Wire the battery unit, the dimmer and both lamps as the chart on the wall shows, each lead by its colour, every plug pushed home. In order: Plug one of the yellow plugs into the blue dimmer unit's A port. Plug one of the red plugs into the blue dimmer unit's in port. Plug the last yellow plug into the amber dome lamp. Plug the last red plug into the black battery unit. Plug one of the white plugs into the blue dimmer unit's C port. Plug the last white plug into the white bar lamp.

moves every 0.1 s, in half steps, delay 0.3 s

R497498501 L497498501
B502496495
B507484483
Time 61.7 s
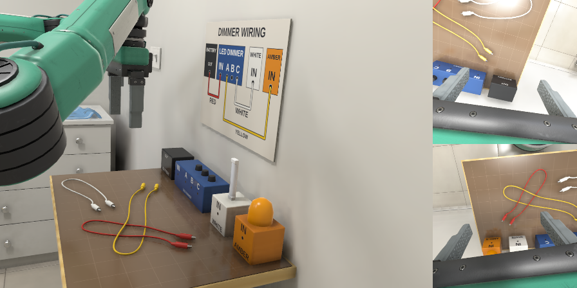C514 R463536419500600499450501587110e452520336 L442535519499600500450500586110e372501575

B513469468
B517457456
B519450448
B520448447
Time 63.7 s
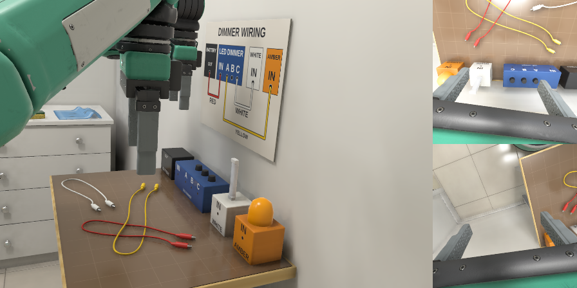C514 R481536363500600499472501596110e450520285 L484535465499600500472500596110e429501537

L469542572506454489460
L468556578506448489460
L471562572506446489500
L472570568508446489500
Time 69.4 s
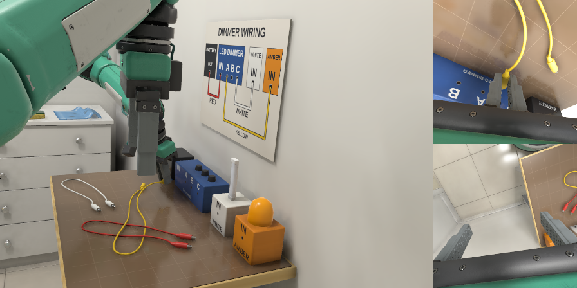C514 R481536363500600499472501596110e450520285 L477595498525594522435500576011e406520556

L510500500500522500500
hold
hold
hold
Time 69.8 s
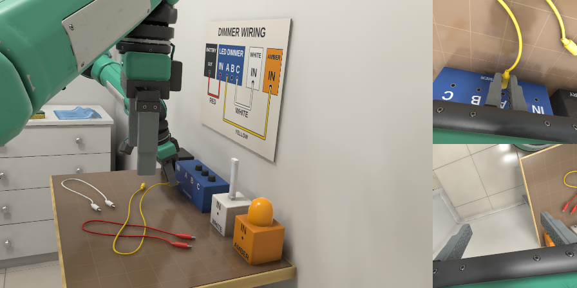C514 R481536363500600499472501596110e450520285 L481596496531594515458500591011e406519557

L501498504
L508500514
L513498518498502500500
L519498517
L522498514500500500500
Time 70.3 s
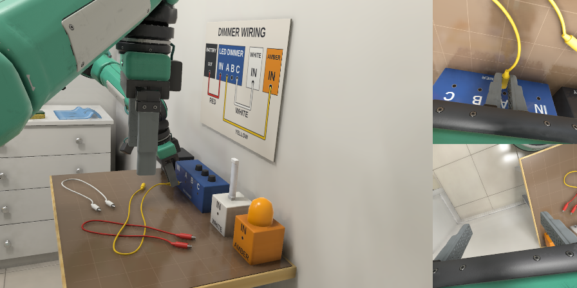C514 R481536363500600499472501596110e450520285 L482596497531594515458500591011e406519557

L522498512
L521498510
L515498509
L513498508
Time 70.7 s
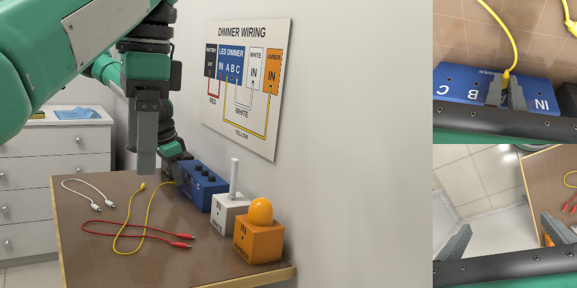C514 R480535363500600499472501596110e450520285 L485596500530594514459500591011e406518557

L515498509
hold
L513498508
hold
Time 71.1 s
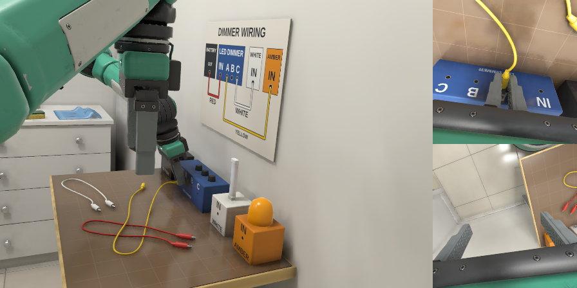C514 R480536363500600499472501596110e450520285 L486596500529595513459500591011e407518556

L511498506
hold
hold
L500500502500500498500
L500498500501500496500
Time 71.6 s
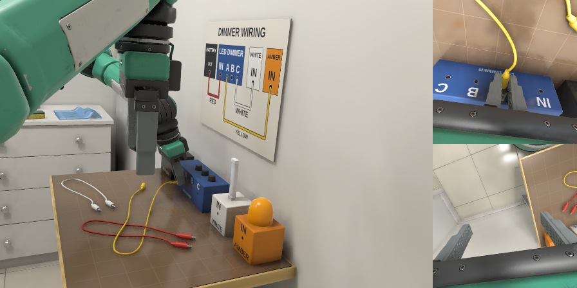C514 R481536363500600499472501596110e450520285 L486596500529595514459500591011e407518556

hold
L500498500
hold
hold
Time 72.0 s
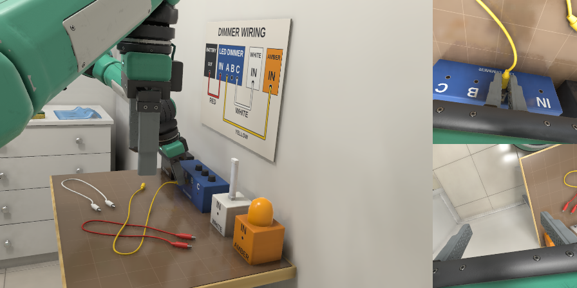C514 R481536363500600499472501596110e450520285 L486596500530594514459500591011e406518557

L500498500500500498500
hold
L498498500500500498515
hold
L498498500
hold
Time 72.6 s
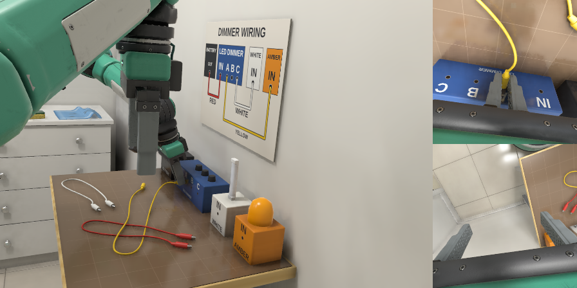C514 R481536363500600499472501596110e450520285 L486596500531594514459500591011e406518557

L496496499
L492488499
L487476494
L480472476500506500500
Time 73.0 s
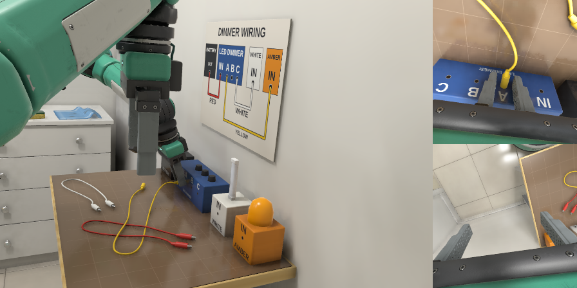C514 R481536363500600499472501596110e450520285 L485596500531594514459500591026e406518557

L477474456500512500500
L487486423500520500500
L500498392500526500500
L508506380500530500500
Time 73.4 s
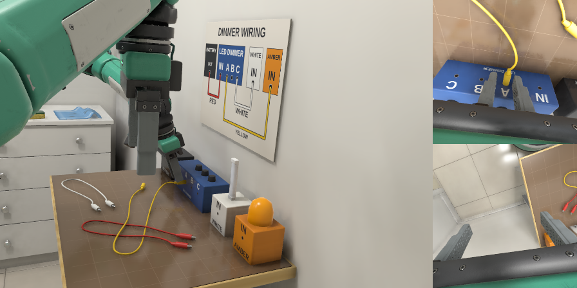C514 R481536363500600499472501596110e450520285 L482591495532594513463500593026e406516557

L515506379500532500500
L517506379500532500500
L517508379500530498500
L518510381500530498500
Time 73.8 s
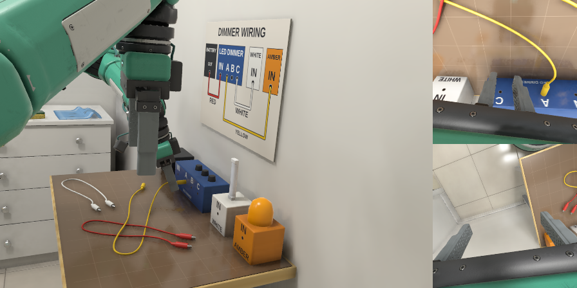C514 R481536363500600499472501596110e450520285 L484592471534594506483500599026e419519546

L520512384498532500500
L518516392498530500500
L516518403498526498500
L511518435500518498500
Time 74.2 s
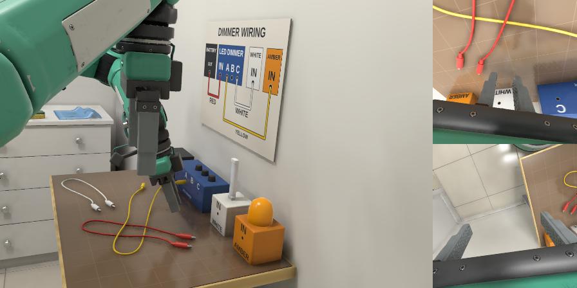C514 R481536363500600499472501596110e450520285 L488594446534594499505500600026e431522529

L506516465500512500500
L500510486
hold
hold
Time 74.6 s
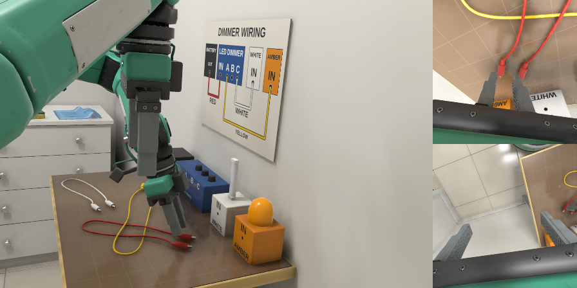C514 R481536362500600499472500596110e450520285 L491598430534594494520499598026e437524517

hold
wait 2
L497498504
hold
hold
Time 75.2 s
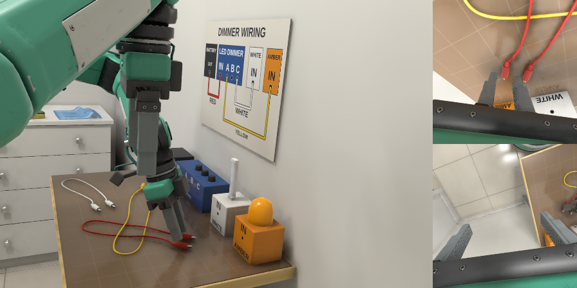C514 R481536363500600499472500596110e450520285 L491599430534594493521500598026e437525517

hold
L498506500500498500500
L500514498500496500500
L500522500500496500500
L500524502500496500500
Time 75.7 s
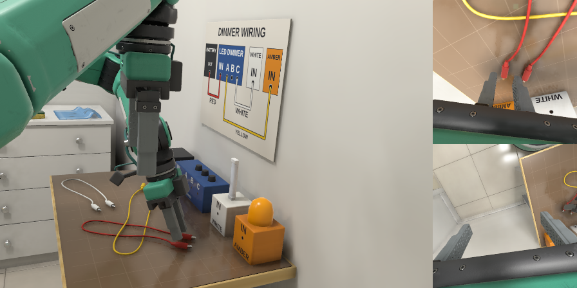C514 R481536363500600499472500596110e450520285 L491600430534594493520500598026e437525517

L498520502
L498512500500498498500
L498506502
hold
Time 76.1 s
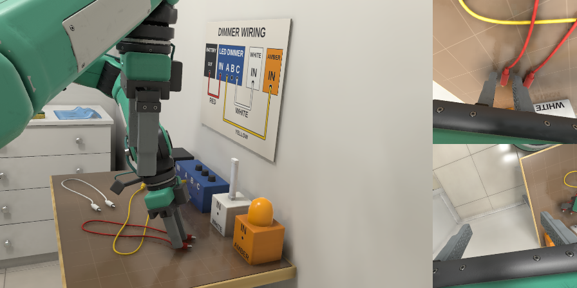C514 R481536363500600499472501596110e450520285 L492605430534594494517500598026e437528515

L498500502
hold
hold
L498498502
L498498502500500500475
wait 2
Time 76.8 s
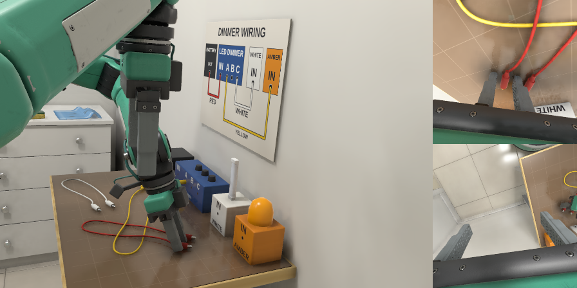C514 R481536363500600499472501596110e450520285 L492605430534594495517500599026e436528515

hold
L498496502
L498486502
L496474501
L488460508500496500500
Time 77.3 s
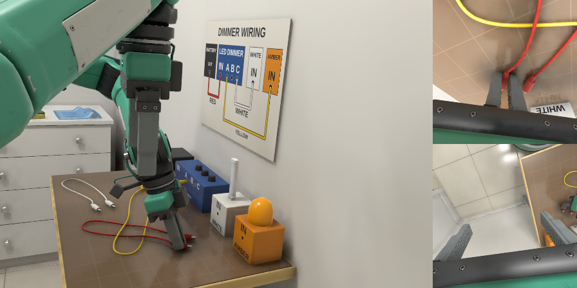C514 R481536363500600499472500596110e450520285 L492605430534594495517500599011e436528515

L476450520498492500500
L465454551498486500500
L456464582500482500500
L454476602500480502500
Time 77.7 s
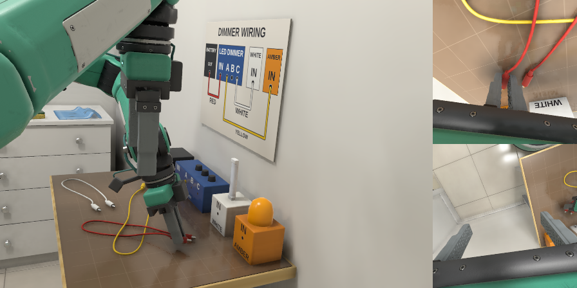C514 R481536363500600499472500596110e450520285 L490598432535594495514500599012e436524518

L458482606500478502500
L461490607500478500500
L463492607502478500500
L467496610502478500500
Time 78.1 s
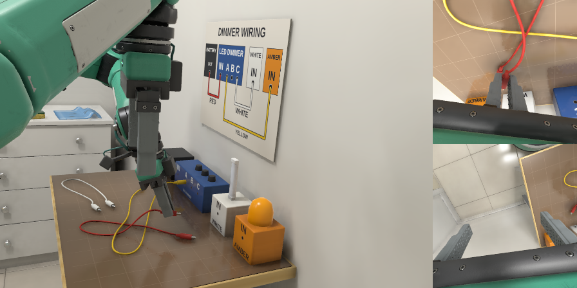C514 R481536363500600499472500596110e450520285 L482592448535594499502501600011e427520535

L469498610500478500500
L473500611500480500500
L477502612500480500500
L483506613500478500500
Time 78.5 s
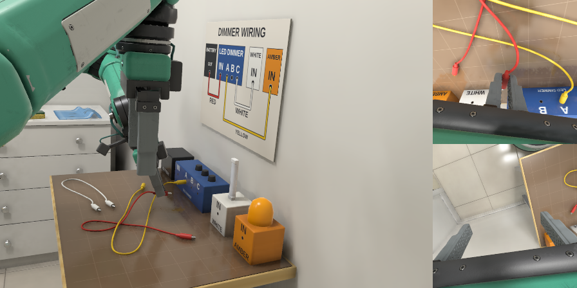C514 R481536363500600499472500596110e450520285 L475591471535594505486500599011e413518551

L487510609500478502500
L499514601500480500500
L511516589500482500500
L518516562502486500500
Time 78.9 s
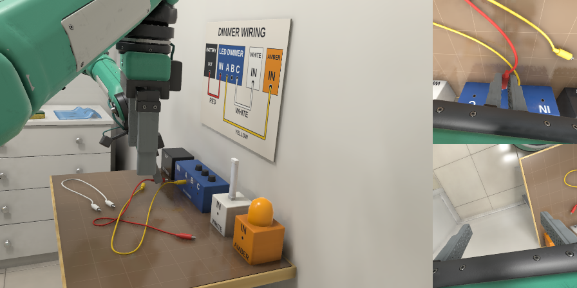C514 R481536363500600499472500596110e450520285 L471592495533594510471500596011e398516563

L519512534502492500500
hold
L502500502
hold
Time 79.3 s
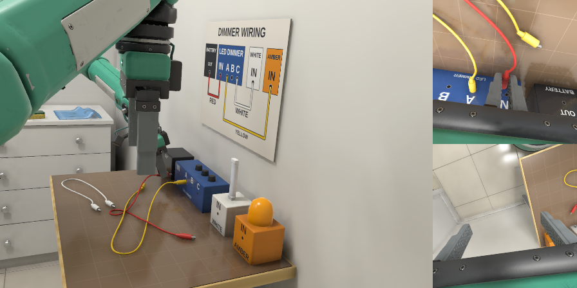C514 R481536363500600499472501596110e450520285 L473596511531594514460500591011e393516565

L498498500
hold
hold
hold
